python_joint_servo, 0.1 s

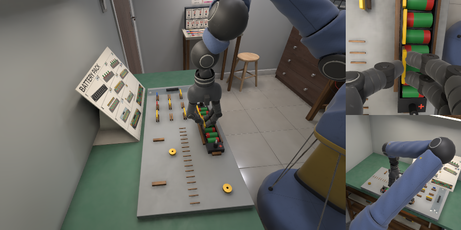R joints -26 135 24 121 -66 32 -4, 589 -430 907, -11 -4 -99, -86 51 7, 0, tips 0 -10 176, 15 11 177, -15 11 177. Torso joints 469. Base. Camera 930 -92 1332, -40 -66 -64, -83 55 -5
arm.servo_j([-0.446, 2.353, 0.416, 2.114, -1.159, 0.558, -0.078])
arm.gripper.move(0.000)
arm.move_thumb(0.000, -0.010, 0.176)
arm.move_index(0.015, 0.011, 0.177)
arm.move_middle(-0.015, 0.011, 0.177)
torso.move(0.469)
base.move(0.000, 0.000, 0.000)

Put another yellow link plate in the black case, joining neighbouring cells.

arm.servo_j([-0.451, 2.351, 0.414, 2.116, -1.154, 0.550, -0.077])
arm.move_thumb(0.000, 0.016, 0.160)
arm.move_index(0.015, -0.010, 0.167)
arm.move_middle(-0.015, -0.009, 0.168)
